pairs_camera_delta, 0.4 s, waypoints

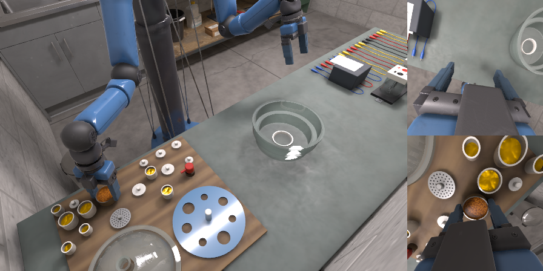R -295 175 705, 2 78 63, -99 -7 12, 61. L 353 -303 887, 32 81 50, -70 55 -44, 94. Base. Camera 663, -5 -66 -75

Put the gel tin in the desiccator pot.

R: position x=+0 y=-7 z=-8 grip=-10 | base forward=+0 left=+0 turn_left=+0.0
